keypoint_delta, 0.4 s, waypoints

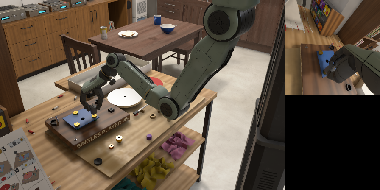R -239 734 1108, 1 100 -1, -100 1 -1, 23, tips 20 33 149, 31 76 149, 8 75 150, -14 51 68. Base. Camera 869, 0 52 86, 100 0 0

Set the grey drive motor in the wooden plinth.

R352503489485500504513499501t501519495i499492498m500490496r500500500 B500500500
